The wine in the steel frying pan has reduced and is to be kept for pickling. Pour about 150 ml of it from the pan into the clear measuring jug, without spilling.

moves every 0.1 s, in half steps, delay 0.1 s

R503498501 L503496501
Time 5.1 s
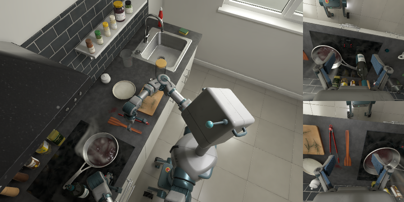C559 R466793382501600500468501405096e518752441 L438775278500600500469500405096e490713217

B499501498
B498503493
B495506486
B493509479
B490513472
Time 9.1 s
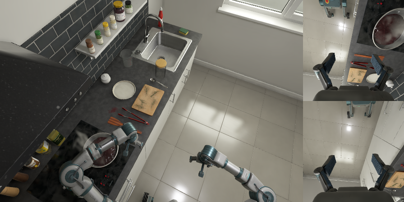C559 R574793316500600499404501528096e636752267 L469775339500600500404500526096e412712284

hold
hold
R496492502501502502500 L490492498502496499500
R492486510503506505500 L478486501502490499496
R484478518505510511500 L460480503502482499500
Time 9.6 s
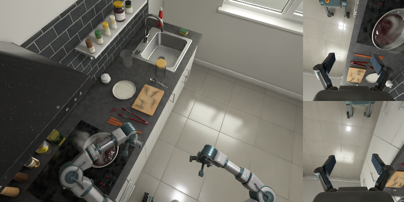C559 R573792318498600500405498530096e636752268 L466773339500600500402500522093e410713282

R478472528507514515500 L444472504504474498494
R470466536508520518500 L434468504505468496500
R466462540508522523500 L427466505505464496500
R462462542509522524500 L426468506505462496500
R461462540507522525500 L427470505505462496496
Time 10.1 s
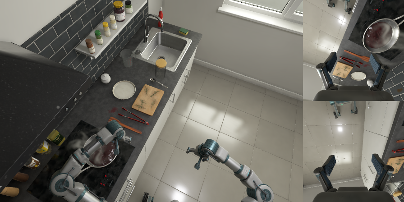C559 R565784328482598508413480545096e632751271 L449767341504600505400504494090e400718274

R462464537507522525500 L430474501505462496500
R461466535505522526500 L432476500505462496500
R460468534505522526500 L436480499504464494500
R460470534504522527500 L437482498504464494496
R458472533504522527500 L439486497504462494500
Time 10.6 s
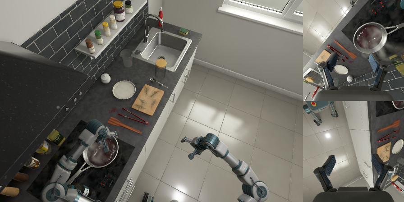C559 R554776338463591518431460560096e628752274 L431762342508599510409512461082e392725266

R457474531502522528500 L438488495502462495500
R455476527502520528500 L442490494501462493500
R456476525502520528500 L444492493503464492496
R455478523500520529500 L447498491503464492500
R453480522498518529500e485512511 L448500488501462493500
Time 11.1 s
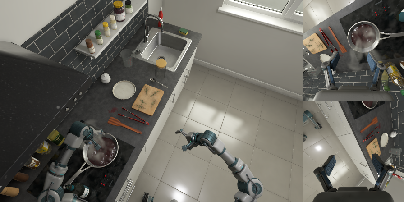C559 R542770347445579527456445571096e624754278 L415761342512598516429519433078e386734261

R452482520498516529500 L450502488500462491500
R451484518498516529500 L452506487500464491495
R450486516496516530500 L454510486500464491500
R450486516497516532500 L457512482500464491500
R449488513497514532500 L459514482499464489500
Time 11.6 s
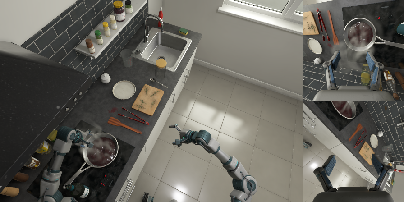C559 R528767353431563535484439578096e620759281 L402764339515597521457525413073e381744256

R448492511495514531500 L462518480499464489496
R447494509495514531500 L464520479499464489500
R446496507495512531500 L466522478501464488500
R445496505493510532500 L468526477500464487500
R443498506493510532500 L469530477499464487496
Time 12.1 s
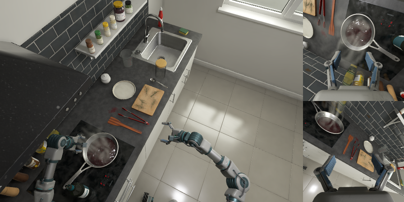C559 R512766357420544540511444582096e614766285 L392770335518595526492528404069e380742243

R443500504493510532500 L471532476499466487500
R441504501493508532500 L473534475500466485500
R440506499492506535500 L474536472500466485500
R442506498492506535500 L476540471498466486500
R441508496491506533500 L479544470497466484500
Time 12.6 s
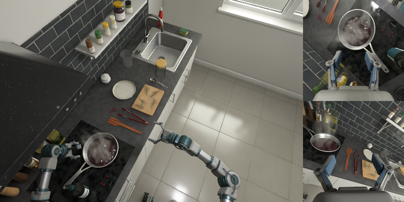C559 R496768358413521544532457584096e606777288 L384781328521592532527525407065e381741232

R438510494491504533500 L481546469497466484500
R437512492491502533500 L483548468497466484500
R437512492491502533500 L487552466497466484500
R436514490491502533500 L489554466499468483500
R435518488491500533500e431556494 L488558464497468484500
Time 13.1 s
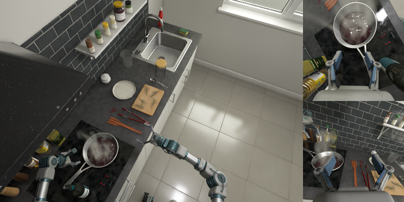C559 R476772357411496545545478587096e592790289 L379798320526589537560515422065e382741222

R433520484491500533500e431546494 L491562462496468482500
R435520484491498533500e438514500 L493562461496468482500
R441520483491498528500e449488508 L497558464497470484500
R452516487493498523500e455480507 L497552469496474486500
R468510488497498517500e463484506 L500538476498482490500
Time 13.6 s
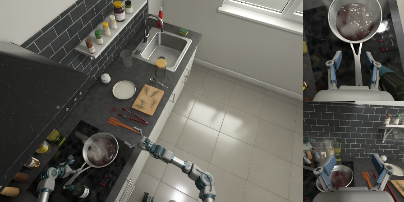C559 R461778355413478544546496588096e578794289 L377813312528587541580503439065e384743215

R480506490498498510500e472492502 L501522482499488494500
R492500493498500505500 L502508490
hold
R503498497500500500500
hold
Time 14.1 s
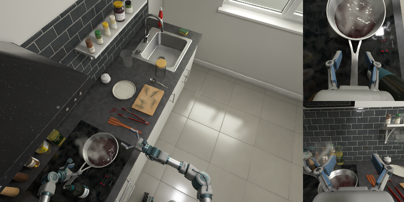C559 R458779354414474544546499589096e575794289 L377817310528586542583500444065e384743213

R503496497
hold
hold
L503496497
R504494494 L504494494
R506492493
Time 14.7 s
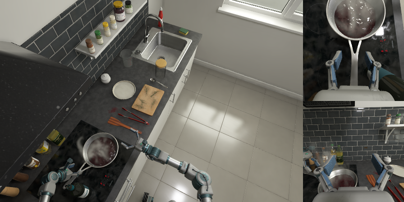C559 R458779353414474544546499589096e575794289 L377816309528586542583500444065e384743213

L503494497
hold
hold
L503504497500500500495
L504512494500500500490
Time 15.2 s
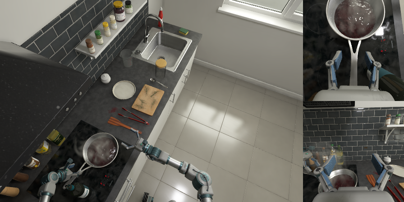C559 R458778353414474544546499589096e575794289 L377817309528586542583500444061e384743213

L506526493
L506540493502500499495
L503552497
L501556497
L501552497
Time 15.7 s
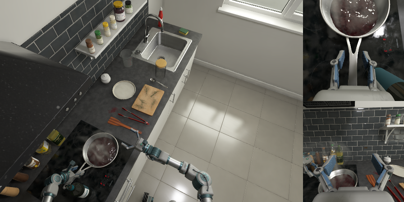C559 R458778353414474544546499589096e575794289 L378829309529586542583500444050e382747215

L503546497
L500532496
L501518497500498500497
L501506497
hold
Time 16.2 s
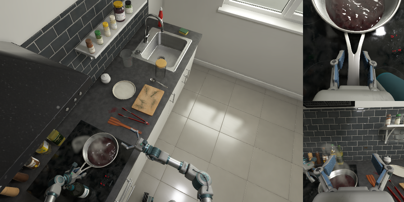C559 R458778353414474544546499589096e575794289 L378838308529586543583500444047e381750218

L503496497
hold
hold
hold
L501498497
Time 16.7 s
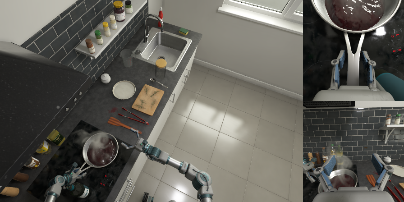C559 R458778353414474544546499589096e575794289 L378838308529586542583500444047e381750218

L501502497
L502504499
L502506499
L504506498
L503504497
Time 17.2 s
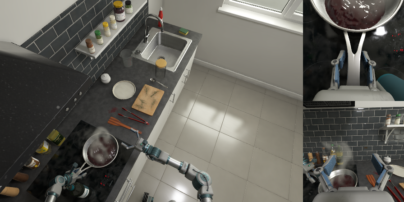C559 R458778353414474544546499589096e575794289 L378840309529586543583500444047e381751218

L503496497
hold
hold
hold
hold
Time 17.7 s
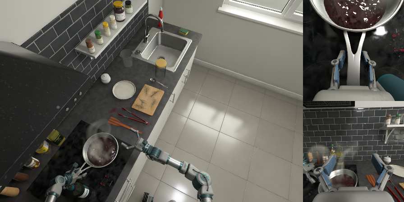C559 R458778353414474544546499589096e575794289 L378840308529586542583500444047e381751218

hold
L502496499500500500460
L502496499500500500460
L503496497500500500460
L503496497501500502464
hold
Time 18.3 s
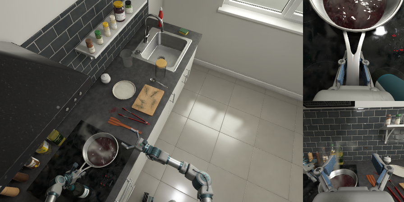C559 R458778353414474544546499589096e575794289 L378840308528586542583500444007e381750219

hold
hold
hold
L503486501
L503476501503502497500
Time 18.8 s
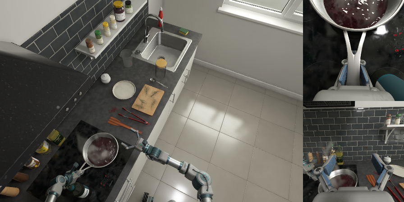C559 R458778353414474544546499589096e575794289 L378840308527587541583500444005e381750219

L504458505
L504440505
L503420503512500492500
L497394497
L490384498
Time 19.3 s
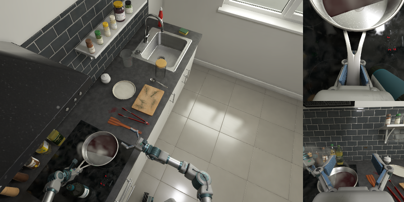C559 R458779354414474544546499589096e576794289 L376822310527589537582499443005e383743218

L485386500
L482392504
L477392506
L472394506
L467394504515494493500
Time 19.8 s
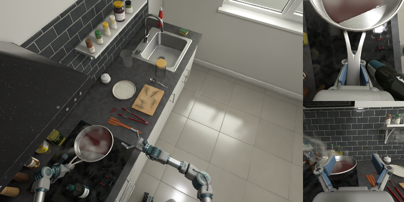C559 R458779354414474544546499589096e576794289 L370797311527589537582499443005e385737216

L464396503516490492500
L462396504516486492500
L460398503515482493500
L453404504513478494500
L446410507515476493500
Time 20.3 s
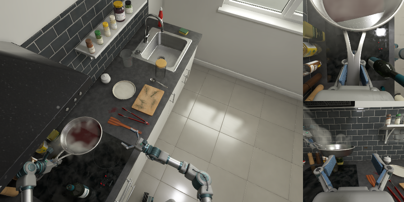C559 R458778354414474544546499589096e575794289 L357774313520589540590499457005e387730219

L441416512516474492500
L437428516515470495500
L436442519514468496500
L445458519515474495500
L456470518516480497500
